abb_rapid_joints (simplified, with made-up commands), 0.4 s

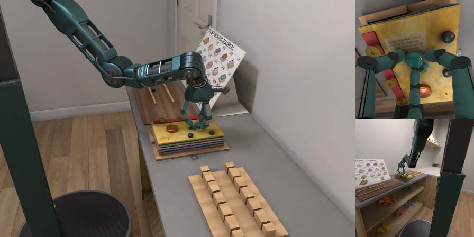R joints 51 37 73 41 -102 108, 450 -341 76, 0 1 -100, -83 -55 0, 37, tips 0 -27 153, 24 14 153, -22 13 152. Torso joints 665. Base. Camera -73 -1148 630, 42 76 -49, 88 -48 0
MoveAbsJ [50.7,37.2,73.0,40.9,-102.0,107.9], v10, fine, tool0;
g_MoveTo 36.7;
Set_thumb [0.0,-27.1,152.8];
Set_index [23.8,13.7,152.8];
Set_middle [-22.1,12.7,152.3];
Set_torso [665.4];
Set_base [0.0,0.0,0.0];

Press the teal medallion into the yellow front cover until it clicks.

MoveAbsJ [50.6,37.8,74.1,40.8,-102.9,108.7], v30, fine, tool0;
g_MoveTo 22.7;
Set_thumb [0.0,-18.3,152.8];
Set_index [16.9,9.7,152.8];
Set_middle [-15.9,9.1,152.8];
